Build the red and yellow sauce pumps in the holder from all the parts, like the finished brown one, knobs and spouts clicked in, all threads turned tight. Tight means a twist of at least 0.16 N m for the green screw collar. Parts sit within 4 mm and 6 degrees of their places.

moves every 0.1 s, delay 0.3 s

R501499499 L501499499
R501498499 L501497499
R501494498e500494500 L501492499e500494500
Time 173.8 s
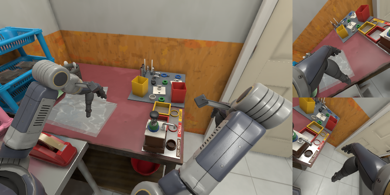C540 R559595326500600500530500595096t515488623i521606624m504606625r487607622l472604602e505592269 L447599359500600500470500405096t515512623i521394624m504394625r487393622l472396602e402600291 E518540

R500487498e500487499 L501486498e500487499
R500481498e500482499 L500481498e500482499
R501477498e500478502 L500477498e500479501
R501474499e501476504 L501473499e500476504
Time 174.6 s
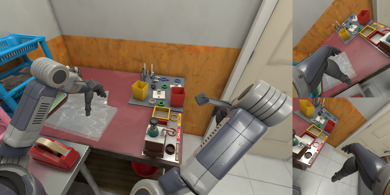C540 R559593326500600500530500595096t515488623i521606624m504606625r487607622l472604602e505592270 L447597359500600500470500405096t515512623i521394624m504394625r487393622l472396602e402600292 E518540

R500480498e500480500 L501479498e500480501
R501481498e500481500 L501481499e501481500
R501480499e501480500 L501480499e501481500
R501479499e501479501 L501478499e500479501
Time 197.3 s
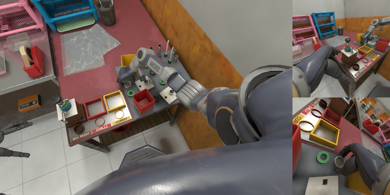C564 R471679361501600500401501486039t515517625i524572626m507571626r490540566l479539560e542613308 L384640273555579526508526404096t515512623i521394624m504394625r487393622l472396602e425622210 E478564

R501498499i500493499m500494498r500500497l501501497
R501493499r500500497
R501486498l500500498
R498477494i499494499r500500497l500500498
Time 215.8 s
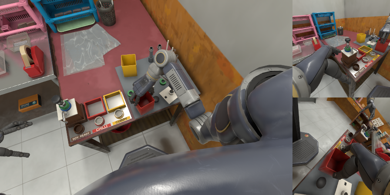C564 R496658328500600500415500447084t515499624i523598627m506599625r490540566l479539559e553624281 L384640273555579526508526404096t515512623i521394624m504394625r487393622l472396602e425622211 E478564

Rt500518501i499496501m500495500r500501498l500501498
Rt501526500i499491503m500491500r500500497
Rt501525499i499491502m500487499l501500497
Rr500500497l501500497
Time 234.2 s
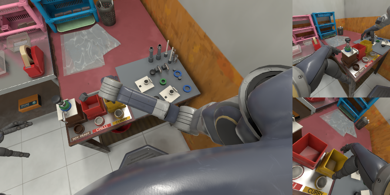C564 R455653334499600500462500593087t515495625i524598626m507598625r490540563l479539558e539623288 L384640273555579526508526404096t515512623i521394624m504394625r487393622l472396602e425622210 E478564

R532500521500507500500t500504500i500496500m500495500
R539509526500509500500t500505500i500495500m500495500
R541517527500510500500i500498500m500499500
R541522527501510500500t500509500i499494500m500497500r500500498l500500498
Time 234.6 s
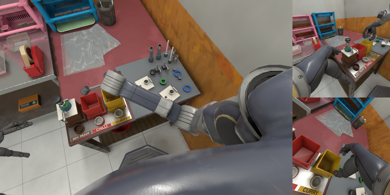C564 R461647337499600500466500594063t515507624i524586625m507585625r490540566l479539560e540623288 L384640273555579526508526404096t515512623i521394624m504394625r487393622l472396602e426622210 E478564

R541525527501510500500t500502500i500499500r500499500l500500499
R540525527500509500500t500509499i499495500m500494499r500500499l500500499
R539524526500509500500t500498500i500501500m500499500r500500501l500500501
R536522524501509500500m500501500
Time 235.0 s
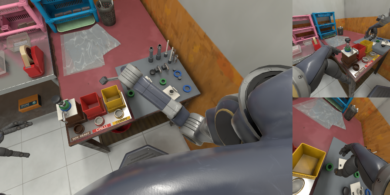C564 R478654350499600500480500598054t515512624i524581625m507582625r490540566l479539559e545625279 L384640273555579526508526404096t515512623i521394624m504394625r487393622l472396602e425622210 E478564

R528520518501507500500
R518517511500504500500
R509510505500502500500
hold
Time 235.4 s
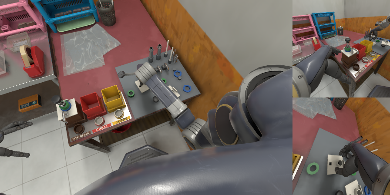C564 R495665362499600500494500600048t515515624i523579625m507579625r490540566l478539559e547626275 L384640273555579526508526404096t515512623i521394624m504394625r487393622l472396602e425622210 E478564

R501499500
hold
hold
R501500499
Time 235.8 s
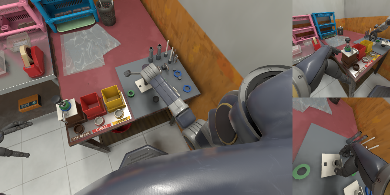C564 R499670365499600500498500600051t515514624i524580625m507580625r490540566l478539559e547626275 L384640273555579526508526404096t515512623i521394624m504394625r487393622l472396602e425622210 E478564

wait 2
R502507499500500499500t500504500i500496500m500496500
R502514498t500505500i500495500m500495500
R502516498t500505500
R501513499501500500500t500504500i500495500m500496500
R501509500t500504500i500495500m500496500
R501505499t500504500m500496500
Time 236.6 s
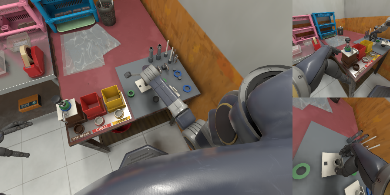C564 R500674365500600500498500600046t515516624i524577625m507577625r490540566l478539559e547626274 L384640273555579526508526404096t515512623i521394624m504394625r487393622l472396602e425622210 E478564

Rt500504500i500495500m500496500
Rt500504500i500495500m500496500
R501499500t500504500m500496500
Rt500504500i500495500m500496500
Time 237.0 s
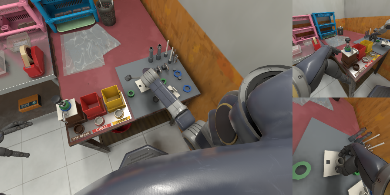C564 R500678365500600501498499600036t515521624i524571625m507573625r490540566l478539559e547626274 L384640273555579526508526404096t515512623i521394624m504394625r487393622l472396602e425622210 E478564

Rt499504500i500495500m500496500
Rt499505500i500495500m500496500
Rt499500500i500501500m500496501
Rm500498500
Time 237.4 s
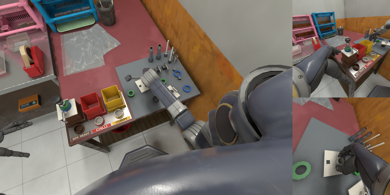C564 R500678365500600501498499600026t516525625i524566625m506567625r490540566l478539559e547626274 L384640273555579526508526404096t515512623i521394624m504394625r487393622l472396602e425622210 E478564

Rt501510498i499495499m500497499r500500499l501500499
R501499499t502518495i499490498m499494497r500500497l501500497
R500493499t502515496i499492498m500496498e503499503
R499484499t501515496i499492498m500494498r500500497
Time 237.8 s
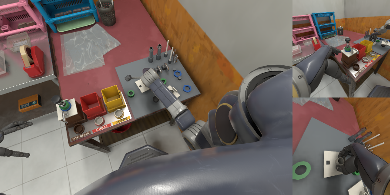C564 R500678365500600501498499600025t515525625i524566626m507565626r490540566l478539559e547626274 L384640273555579526508526404096t515512623i521394624m504394625r487393622l472396602e425622210 E478564

R496476497500497500500t501515496i499491497m500493497r500500497l501500497
R490470493500493500500
R482467489501489500500t501517495i498491497m499491496r500500497
R475466485501485500500t502520494m499489496r500500497l500500498
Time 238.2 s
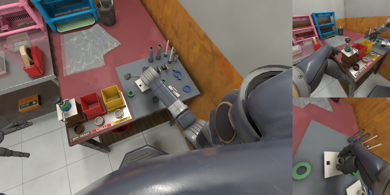C564 R499673364500600501498499600021t515528624i524564626m506565625r490540563l479539557e548626274 L384640273555579526508526404096t515512623i521394624m504394625r487393622l472396602e425622210 E478564

R471464483501483500500t502522493m500489495l500500498
R470463483501482500500m500488495r500501497l500501498
R469465482501482500500t501520493
R469469482501482500500l500501499
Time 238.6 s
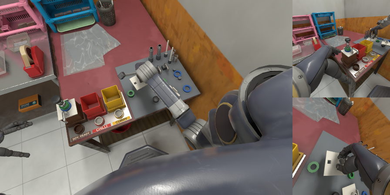C564 R488657358500600503476497597019t516529624i523560625m505566625r490540559l479539553e547626276 L384640273555579526508526404096t515512623i521394624m504394625r487393622l472396602e425622210 E478564

R469479482501482500500
R470488482501482501500r499501499l500501499
R470494482501482501500
R470497483501482501500e498496516
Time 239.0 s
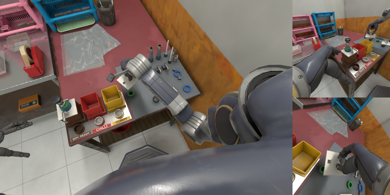C564 R476644351500600504453496588018t516529624i523560625m506566625r491541557l479540552e547625282 L384640273555579526508526404096t515512623i521394624m504394625r487393622l472396602e425622210 E478564

R470499482501482501500t500519494r500502499l500501500
R470499483501482501500
R470499482500481501500
R470498483500482501500
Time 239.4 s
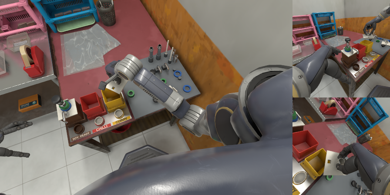C564 R461642344498600506430495571018t516529624i523560625m506566625r490542556l478541551e545623288 L384640273555579526508526404096t515512623i521394624m504394625r487393622l472396602e425622210 E478564

R470498483501482502500
R470499482501482502500
R471499482501482502500
R472499483500483502500t499519494
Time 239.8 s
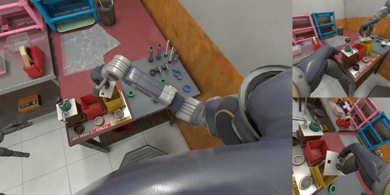C564 R447642336496600506413494549019t516529624i523560625m506566625r490543556l478542551e542620295 L384640273555579526508526404096t515512623i521394624m504394625r487393622l472396602e425622210 E478564

R475502486500485501500
R480505489501488501500
R488510492500492501500
R495514495500496501500
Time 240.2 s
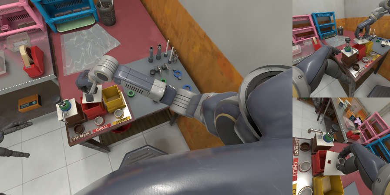C564 R434642328493600505403492523019t515529624i523560625m506566625r490543556l478542551e536616302 L384640273555579526508526404096t515512623i521394624m504394625r487393622l472396602e425622210 E478564

R499510498
R501504499500499501500
hold
hold
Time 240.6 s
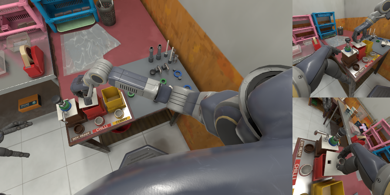C564 R428647325492600505401491513019t515529624i523560625m506566625r490543556l478542551e533615304 L384640273555579526508526404096t515512623i521394624m504394625r487393622l472396602e426622210 E478564

Rt499519494m500487494
hold
hold
R502498498498497501500
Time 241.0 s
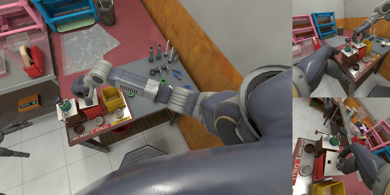C564 R428648325491599505401491512019t515529624i523560625m506566625r490543556l478542551e533615304 L384640273555579526508526404096t515512623i521394624m504394625r487393622l472396602e426622210 E478564

R502497498497493503500
R502496498497492503500
R502496498497492502500
R502498498498495502500e501496506
